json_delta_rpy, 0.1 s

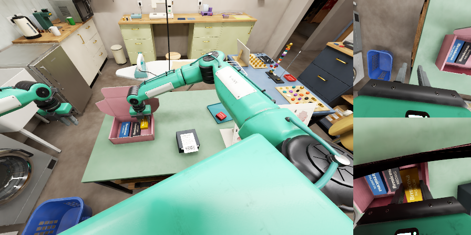R 603 -37 95, -1 0 -100, -32 -95 0, 40. L 679 309 188, -1 1 -100, -31 -95 -1, 29. Base. Head -25 52. Camera 125 -29 690, 56 -27 -79, -43 -90 0

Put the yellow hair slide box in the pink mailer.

{"right": {"position": {"x": 0.7, "y": 0.3, "z": -19.2}, "grip": 0.28}, "left": {"position": {"x": -0.1, "y": -0.4, "z": 0.2}}}
